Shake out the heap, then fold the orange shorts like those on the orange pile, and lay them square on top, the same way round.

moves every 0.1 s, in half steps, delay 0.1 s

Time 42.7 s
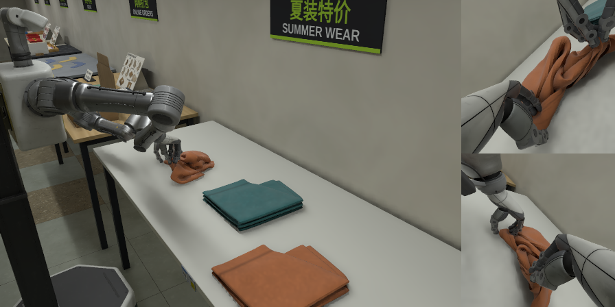C524 R422679635503600504555495583000t517543635i526553635m507555635r489549629e441590541 L408697677506600501402506480036t514476634i525424636m506423635r489425631e304654717

Rt505538480 L496502499t501496500i500506500m500505500r500505500
Rt505538480 Li500506500m500505500r500505500
Rt505538480 Lt501496500i500507499m500504500r500505500
Rt505538480 Lt501496500i500507499m500504500r500505500
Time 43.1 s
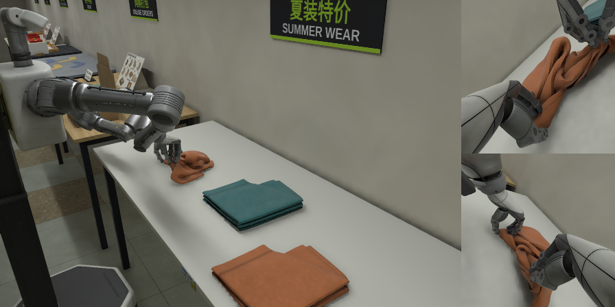C524 R422679635503600504555495583000t517543635i526553635m507555635r489549629e441590541 L408697677506600501402506480026t515472634i525430636m506429635r489432631e304654717

Rt505538480 Lt501496500i500507499m500504500r500505500
Rt505538480 Lt501496500m500504501r500505500
Rt505538480 Lt501495500i499505500m500504501r500505500
Rt505538480 Lt501495500i499505500m500504500r500505500
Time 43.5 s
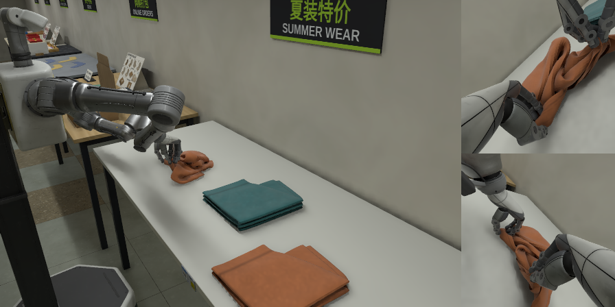C524 R422679635503600504555495583000t517543635i526553635m507555635r489549629e441590541 L408697677506600501402506480017t515468634i526435635m506435635r489439632e304654717

Rt505538480 Lt501495500i499506500m500505500r500506500
Rt505538480 Lt501494500i500507499m500505500r500506500
Rt505538480 Lt501494500i500507499m500504500r500506500
Rt505538480 Lt501493499i500507499m500505500
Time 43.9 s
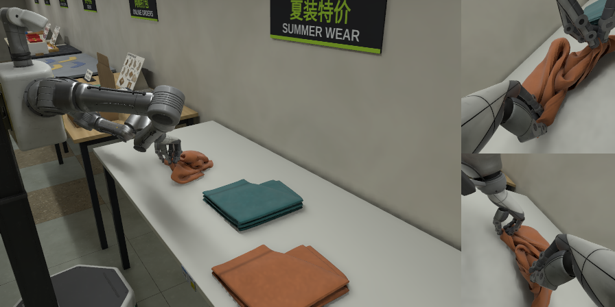C524 R422679635503600504555495583000t517543635i526553635m507555635r489549629e441590541 L408697677506600501402506480008t516464635i525440636m506440635r489446632e304654717

Rt505538480 Lt501492499i499507499m500505500
Rt505538480 Lt501496499i499502499m500505500
Rt505538480 L496504501t501489497i498507498m500502499
Rt505538480 Lt503474491i497515494m499506497
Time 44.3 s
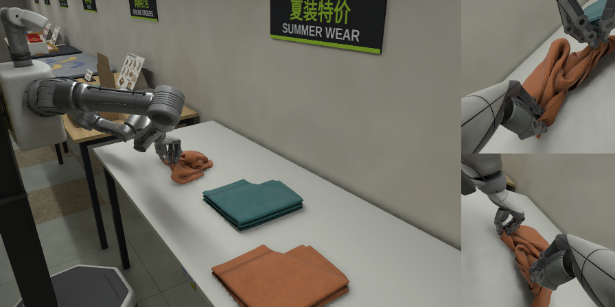C524 R422679635503600504555495583000t517543635i526553635m507555635r489549629e441590541 L408697677506600501402506480005t516464636i525442636m507443636r489449632e304654717

Rt505538480 Lt505462483i495522490m499510494
Rt505538480 Lt505460481i494523489m499511494
Rt505538480 Lt505461480
Rt505538480 Lt505462481
Rt505538480 Lt505462481m500511495
Rt505538480 Lt505462481
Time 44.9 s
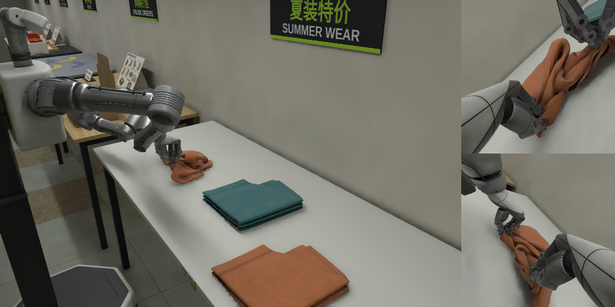C524 R422679635503600504555495583000t517543635i526553635m507555635r489549629e441590541 L408697677506600501402506480001t517460635i525443636m507443635r489449632e304654717

Rt505538480 Lt505462481i494524489
Rt505538480 Lt505462481
Rt505538480 Lt505462481
Rt505538480 Lt505461481
Rt505538480 Lt505461481
Rt505538480 Lt505461481
Rt505538480 Lt505461481
Rt505538480 Lt505461481
Rt505538480 Lt505461481m498512495
Rt505538480 Lt505461481
Rt505538480 Lt505461481m499512494
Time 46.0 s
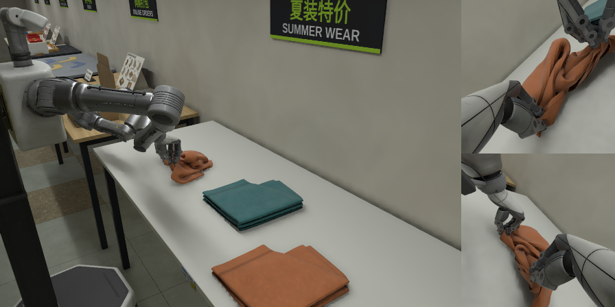C524 R422679635503600504555495583000t517543635i526553635m507555635r489549629e441590541 L408697677506600501402506480000t517460635i526444636m507443635r489449632e304654717

Rt505538480 Lt505461481
Rt505538480 Lt505461481
Rt505538480 Lt505461480
Rt505538480 Lt505461480
Rt505538480 Lt505461481
Rt505538480 Lt505461481
Rt505538480 Lt505461481
R500496502t505538480 L496500501t505461480
R505478505500496500500t505538480e502474500 L495476505t505461480
R512456511500494500500t505538480e502456500 L493450511500496500500t505461480
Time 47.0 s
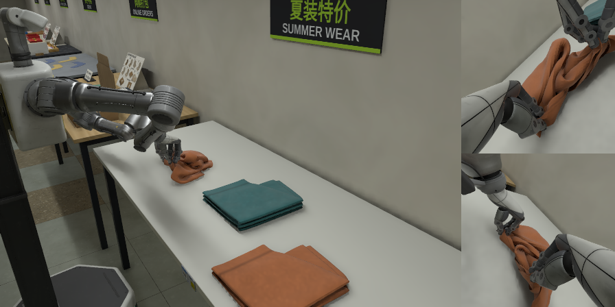C524 R422679636503600504555495583000t517543635i526553635m507555635r489549629e441590541 L408696678505600501402505480000t517460635i526444636m506444635r489449632e304654717

R513444514502494500500t505538480e501448496 L492434515500494500500t505461481
R513442514502494499500t505538480 L490432516500494500500t505461481
R517444515502494499500t505538481 L490432516500494500500t505461481
R516448519502494499500t505538481 L491434518t505461481
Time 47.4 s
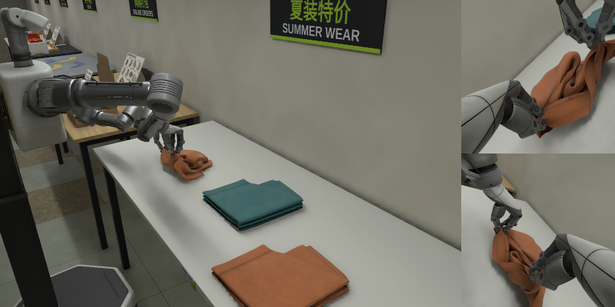C524 R425668638503600506551494586000t517543635i526553635m507555635r489549629e441581540 L406683681506600501403506476000t517460635i526444636m506444635r489449632e305650721

R518446519502494499500t505538481 L490436522500496498500t505461481
R515446520502496499500t505538481 L490436524502496499500t505461480
R515446522502496499500t505538480 L489436526502496499500t505461480e504466526
R515446520503496497500t505538480 L488438530500496498500t505461480e499464527
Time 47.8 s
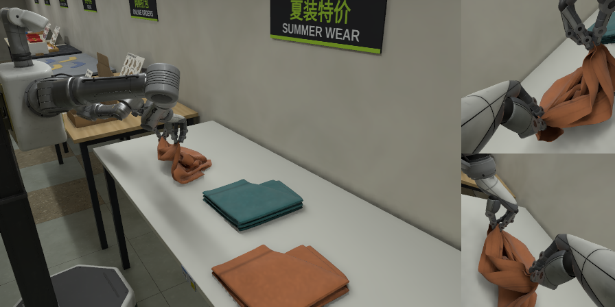C524 R429657643503600508548492588000t517543635i526554636m507556635r489549629e440573539 L405670685507600502404507473000t517460635i526444636m506444635r489449632e306645725

R515446520503496497500t505538480 L490438532501496496500t505461480e496466526
R515446520503494497500t505538480 L488440532501496496500t505461480
R513446522502494499500t505538480 L487440534500496498500t505461480
R511446521502496499500t505538480e494460509 L489440536502494499500t505461480
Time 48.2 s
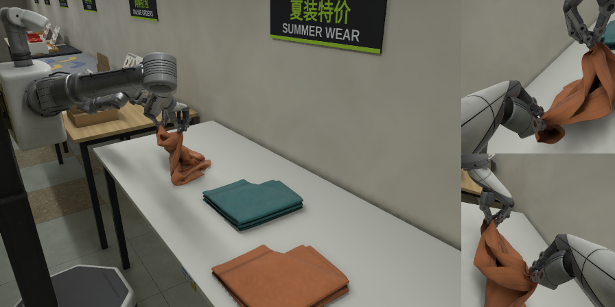C524 R433646647505599510544489589000t517544635i526554636m507556635r489549629e439565540 L403658692509600503405510470000t517460635i526444636m506444635r489449632e304638731

R510446519502496499500t505538480e492458506 L489440534t505461480
R510446517502494499500t505538480e491460504 L490440532500496498500t505461480
R509446515502496499500t505538480e491464504 L490438531501496496500t505461480
R507444514503496497500t505538480e491466504 L490438531501496496500t505461480
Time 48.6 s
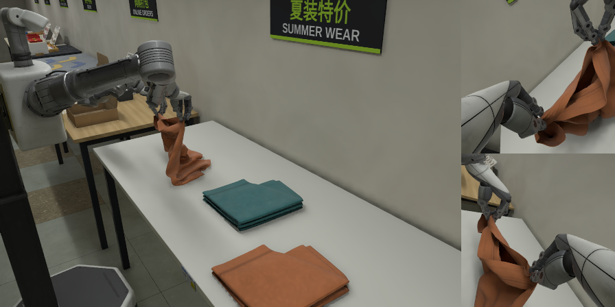C524 R436635652505599512541487590000t517544635i526554636m507556635r489549629e437556540 L401645700511599504406511467000t517459635i526444636m506444635r489449632e304631735

R507444512503496497500t505538481e489466503 L491438529502496499500t505461480
R507444512504498499500t505537480e489466503 L493438527502496499500t505461480
R508444510502498499500t505537480m498489494 L494436525501496496500t505461481
R508444510502498499500t505537481 L492436525t505461481
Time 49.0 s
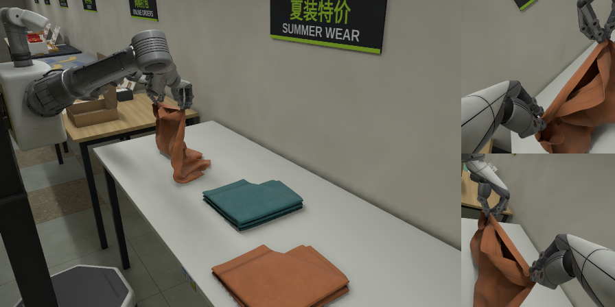C524 R438623655505599515539484591000t517544635i527554636m507557636r489549629e434549540 L400632705513599505407514465000t517459635i526444636m506444635r489449632e303624739

R508444510502498499500t505537481 L492436525501498496500t505462481
R505442512502498499500t505535481 L495434521503500497500t505462480
R506442510503498497500t504534481 L495434521t505462480
R506444510t504534482 L495436521500500498500t505462480
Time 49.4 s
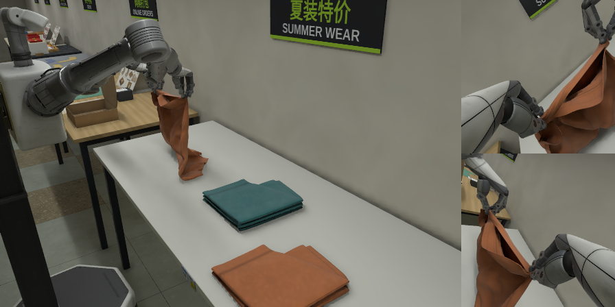C524 R439610658506598517536482591000t518547634i528556636m505550632r489549629e430540540 L400617711515599506408516464000t517459635i526443636m506444635r489449632e304614743

R506444508502500499500t504534482e482464508 L495434521501500496500t505462480
R506442508502498499500t504533482 L493434521503500497500t505462481i493525488
R506442508502498499500t504532482 L493432521503500497500t505462481
R506440508t504531483 L493432521t505462481
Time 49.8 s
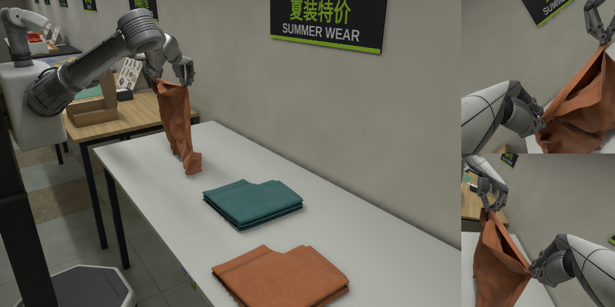C524 R440600661506598519535480592000t519550633i529558637m505549632r489549629e427534541 L399605714517598507408519464000t517458635i526443637m506444635r489449632e304608745

R507442506503500497500t504530483 L495434521501500496500t505462481
R507442506t503529483 L495432521t505463481e496456509
R507444504500498498500t503528484 L495432519503500497500t505463481e498456508
R505440503500498498500t503525485 L493432519t505463481
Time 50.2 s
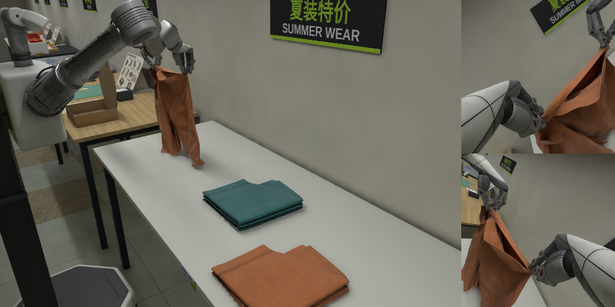C524 R441588663507597521534478591000t520557630i530561638m505547630r489549629e424528541 L399591718520598507409521465000t517458635i526442637m506444635r489449632e305599746

R505440503502500499500t502522487e480472507 L493432519503498497500t505463481
R503440503503500497500t502520488 L495430519t505463481
R504440501t502520488 L495430519501500496500t505463481
R504442501500498498500t502520488 L496430517501500496500t505463481
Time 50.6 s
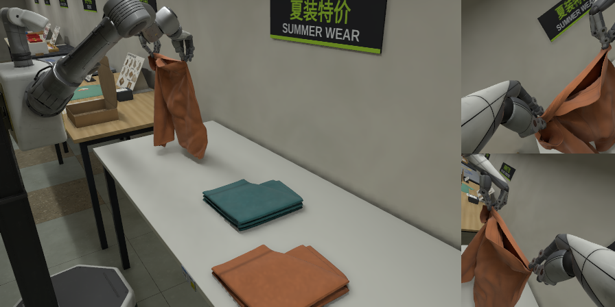C524 R442575665507597524532475591000t520559629i531562638m505546630r489549629e420522542 L399577721522597508409523464000t517458635i526442637m506444635r489449632e307590747

R504440501500498498500t502520488 L496430517503500497500t505463481
R504446499t501520488 L496434516t505463481
R503466495500500498500t501519488 L495456511t505463481
R504486493t501519488 L494482507t505463481
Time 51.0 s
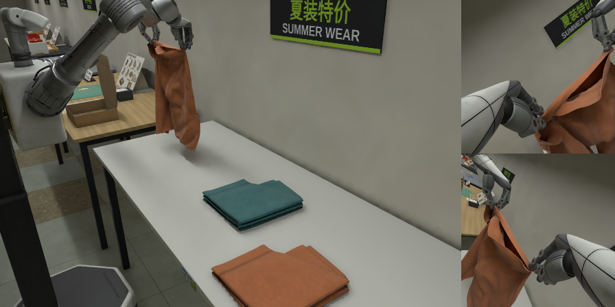C524 R442564667507597525530474592000t521560629i531563638m505546630r489549629e417519542 L399564723523597509410525465000t517458635i526442637m506444635r489449632e309581746

Rt501519488 L494496507500498498500t505463481
Rt501519488 Lt505463481
Rt501519488 Lt505463481
Rt501519488 Lt505463481
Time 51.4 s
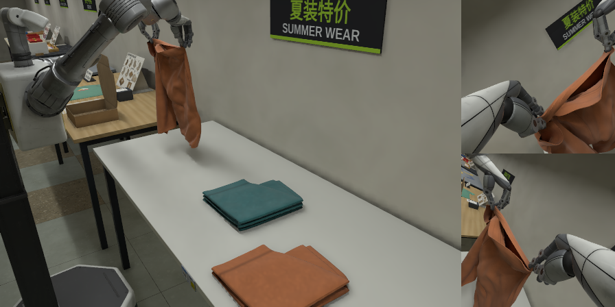C524 R442563667507596526530473592000t521560629i531563638m505546630r489549629e417519542 L400563724524597509410526465000t517458635i526442637m506444635r489449632e309580746

Rt501519488 Lt505463481
Rt501519488 L495498505t505463481
Rt501519488 Lt505463481
Rt501519488 Lt505463481
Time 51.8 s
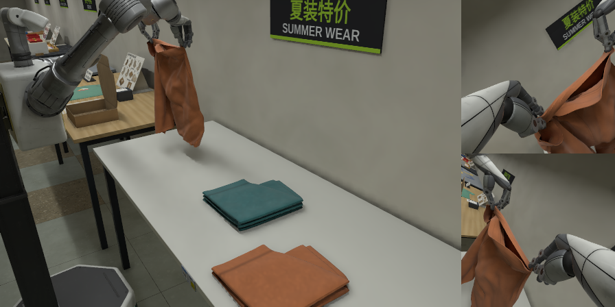C524 R441563667507596526530473592000t521560629i531563638m505546630r489549629e417519542 L399563724524597509410526465000t517458635i526442637m506444635r489449632e309580746

Rt501519488 Lt505463481
Rt501519488 Lt505463481
Rt501519488 Lt505463481
Rt501519488 Lt505463481
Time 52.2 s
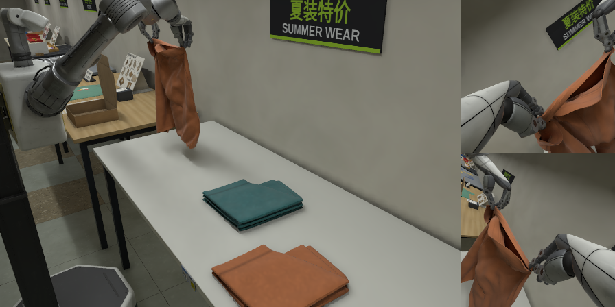C524 R442563667507596526530473592000t521560629i531563638m505546630r489549629e417519542 L399563724524597509410526465000t517458635i526442637m506444635r489449632e309580746

Rt501519488 Lt505463481
Rt501519488 Lt505463481
Rt501519488 Lt505463481
Rt501519488 Lt505463481
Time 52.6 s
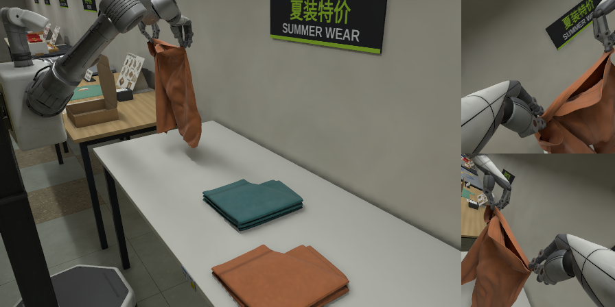C524 R442563667507596526530473592000t521560629i531563638m505546630r489549629e417519542 L399563724524597509410526465000t517458635i526442637m506444635r489449632e309580746

Rt501519488 Lt505463481
Rt501519488 Lt505463481
Rt501519488 Lt505463481
Rt501519488 Lt505463481
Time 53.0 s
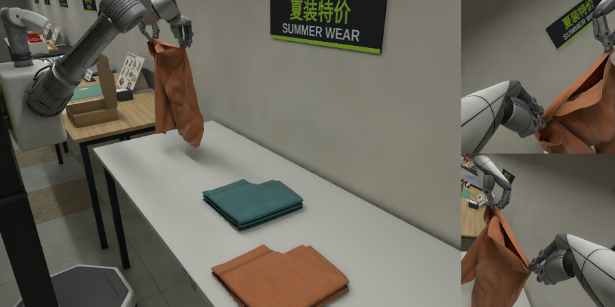C524 R442563667507596526530473592000t521560629i531563638m505546630r489549629e417519542 L399563724524597509410526465000t517458635i526442637m506444635r489449632e309580746

Rt501519488 Lt505463481
Rt501519488 Lt505463481
Rt501519488 Lt505463481
Rt501519488 Lt505463481
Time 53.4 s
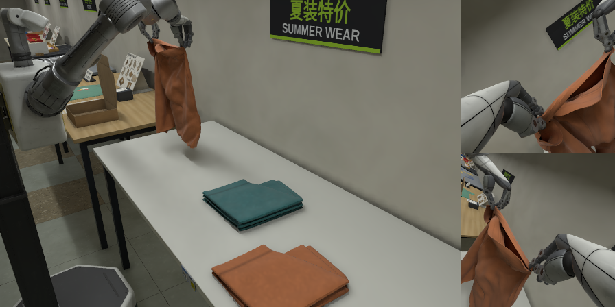C524 R442563667507596526530473592000t521560629i531563638m505546630r489549629e417519542 L399563724524597509410526465000t517458635i526442637m506444635r489449632e309580746

Rt501519488 Lt505463481
Rt501519488 Lt505463481
Rt501519488 Lt505463481
Rt501519488 Lt505463481
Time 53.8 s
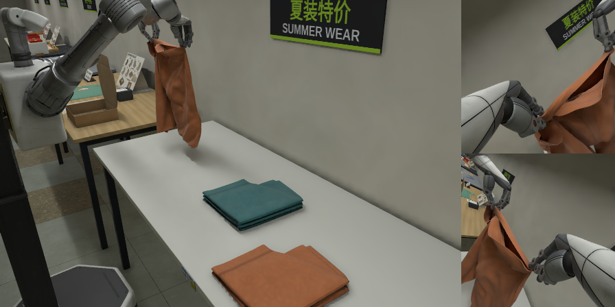C524 R442563667507596526530473592000t521560629i531563638m505546630r489549629e417519542 L399563724524597509410526465000t517458635i526442637m506444635r489449632e309580746

Rt501519488 Lt505463481
Rt501519488 Lt505463481
Rt501519488 Lt505463481
Rt501519488 Lt505463481
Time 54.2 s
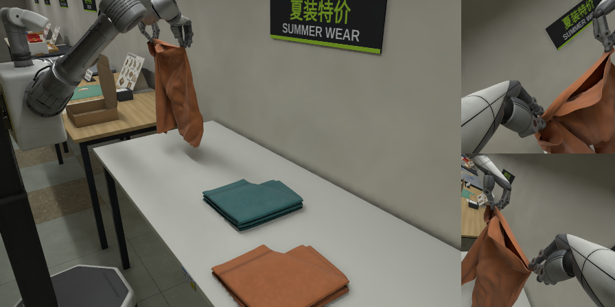C524 R442563667507596526530473592000t521560629i531563638m505546630r489549629e417519542 L399563724524597509410526465000t517458635i526442637m506444635r489449632e309580746

Rt501519488 Lt505463481
Rt501519488 Lt505463481
Rt501519488 Lt505463481
Rt501519488 Lt505463481
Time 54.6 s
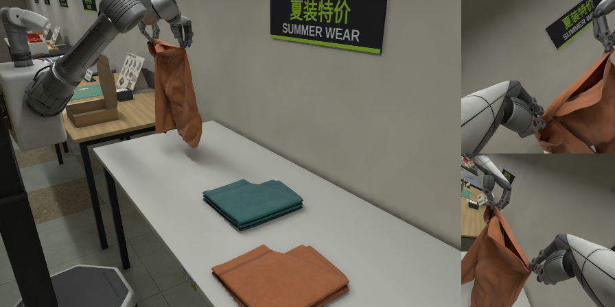C524 R442563667507596526530473592000t521560629i531563638m505546630r489549629e417519542 L399563724524597509410526465000t517458635i526442637m506444635r489449632e309580746

Rt501519488 Lt505463481
Rt501519488 Lt505463481
Rt501519488 Lt505463481
Rt501519488 Lt505463481
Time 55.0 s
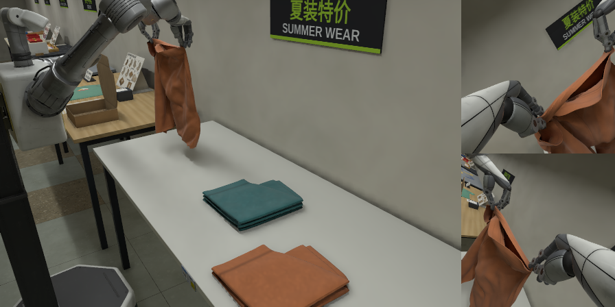C524 R442563667507596526530473592000t521560629i531563638m505546630r489549629e417519542 L399563724524597509410526465000t517458635i526442637m506444635r489449632e309580746

Rt501519488 Lt505463481
Rt501519488 Lt505463481
Rt501519488 Lt505463481
Rt501519488 Lt505463481
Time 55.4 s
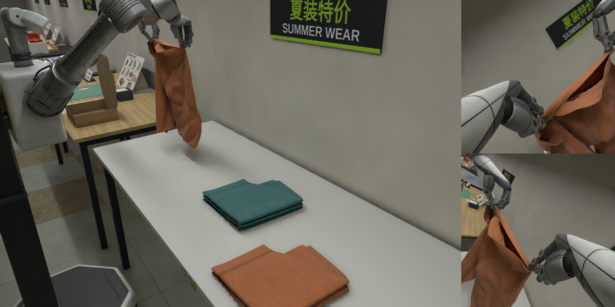C524 R442563667507596526530473592000t521560629i531563638m505546630r489549629e417519542 L399563724524597509410526465000t517458635i526442637m506444635r489449632e309580746

Rt501519488 Lt505463481
R503502495t501519488 L495498503t505463481
R500502498t501519488e499494512 L498498500t505463481
R498502501t501519488 L500498498t505463481
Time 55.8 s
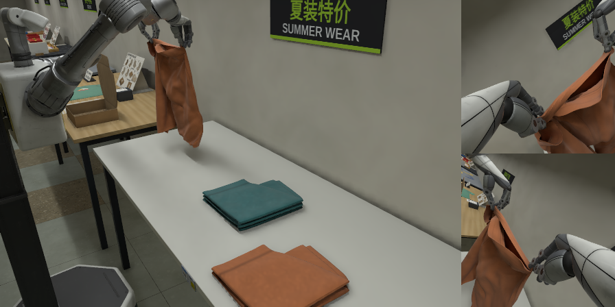C524 R441563667507596525530474592000t521560629i531563638m505546630r489549629e417518543 L400563723524597509410526465000t517458635i526442637m506444635r489449632e309580746

Rt501519488 L500498498t505463481
R499500498t501519488 Lt505463481
Rt501519488 Lt505463481
Rt501519488 Lt505463481
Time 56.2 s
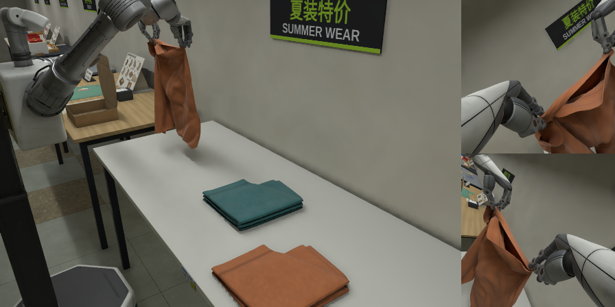C524 R441563668508596525530474592000t521560629i531563638m505546630r489549629e417518543 L400563723524597509410526464000t517458635i526442637m506444635r489449632e310580746

Rt501519488 Lt505463481
Rt501519488 Lt505463481
Rt501519488 Lt505463481
Rt501519488 Lt505463481
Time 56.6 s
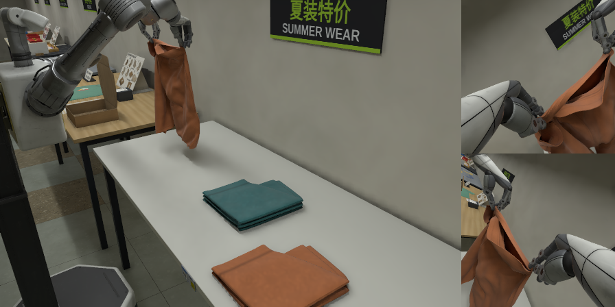C524 R441563668508596525530474592000t521560629i531563638m505546630r489549629e417518543 L400563723524597509410526464000t517458635i526442637m506444635r489449632e310580746

Rt501519488 Lt505463481
Rt501519488 Lt505463481
Rt501519488 Lt505463481
Rt501519488 Lt505463481
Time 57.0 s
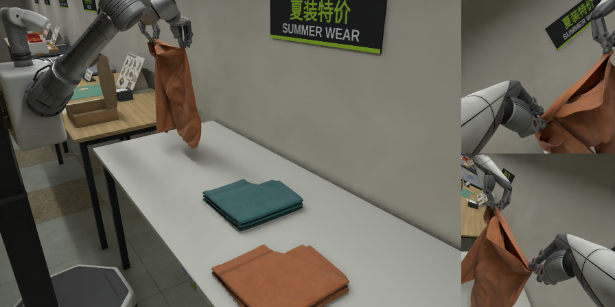C524 R441563668508596525530474592000t521560629i531563638m505546630r489549629e417518543 L400563723524597509410526464000t517458635i526442637m506444635r489449632e310580746

Rt501519488 Lt505463481
Rt501519488 Lt505463481
Rt501519488 Lt505463481
Rt501519488 Lt505463481
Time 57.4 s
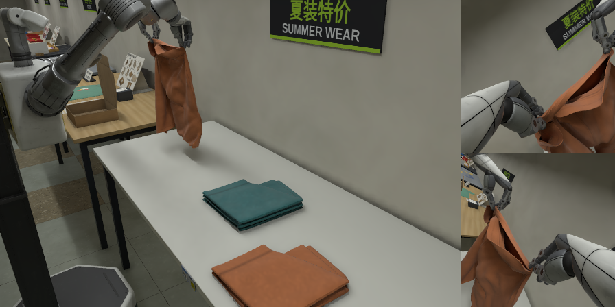C524 R441563668508596525530474592000t521560629i531563638m505546630r489549629e417518543 L400563723524597509410526464000t517458635i526442637m506444635r489449632e310580746

Rt501519488 Lt505463481
Rt501519488 Lt505463481
Rt501519488 Lt505463481
Rt501519488 Lt505463481
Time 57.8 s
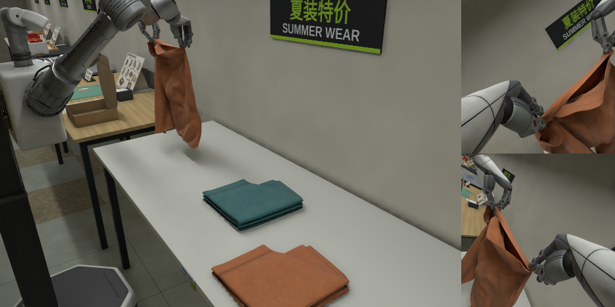C524 R441563668508596525530474592000t521560629i531563638m505546630r489549629e417518543 L400563723524597509410526464000t517458635i526442637m506444635r489449632e310580746

Rt501519488 Lt505463481
Rt501519488 Lt505463481
Rt501519488 Lt505463481
Rt501519488 Lt505463481
R503500503t501519488 L500498508t505463481
R514502533505502497500t501519488 L511500538503500495500t505463481
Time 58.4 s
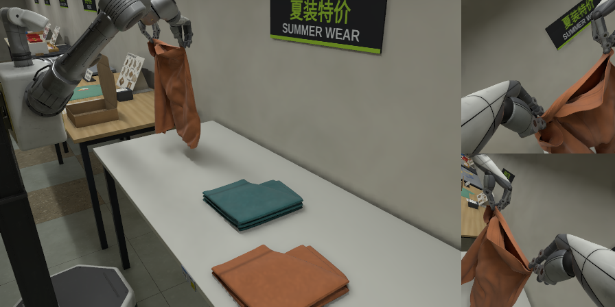C524 R441563668508596525530474592000t521560629i531563638m505546630r489549629e417518543 L400563723524597509410526464000t517458635i526442637m506444635r489449632e310580746

R525504564509502496500t501519488 L522502568504500491500t505463481
R532508578509500496500t501519488 L528508584505500489500t505463481
R534510579510500494500t501519488e517512572 L530508584503500486500t505463481
R531510572512500495500t501519488e516516568 L530510578505500487500t505463481
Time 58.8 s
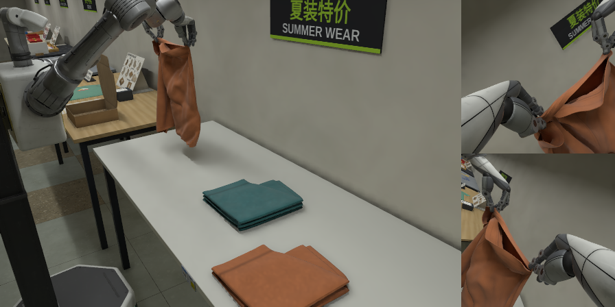C524 R446563679509595530530469590000t521560629i531563638m505546630r489549629e419519553 L405564734529595511411531465000t517458635i526442637m506444635r489449632e308583746

R531510566514500495500t501519488e519524565 L529508571505500487500t505463481
R534512560514502495500t501519488e523532562 L529512565505500487500t505463481
R537518559514502495500t501519488e523538562 L533514564505500487500t505463481
R539524564512500495500t501519488e524546566 L537524567505498489500t505463481
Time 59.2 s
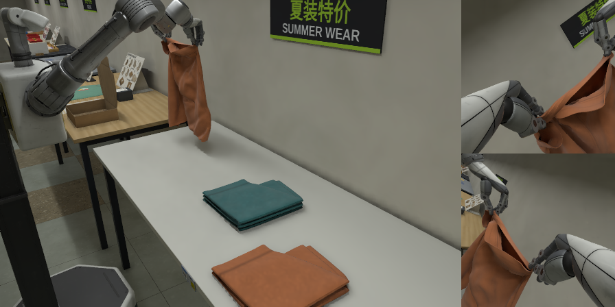C524 R452566695512592537529461587000t521560629i531563638m505546630r489549629e422522566 L412566750536592513414539467000t517458635i526442637m506443635r489449632e306588747

R543534565509500496500t501519488e525552570 L540534570504498491500t505463481
R545544565509500496500t501519488e527562571 L542544569504500491500t505463481
R543552558509502496500t501519488 L538552561504500491500t505463481
R534560544509502496500t501519488 L529558547506498491500t505463481
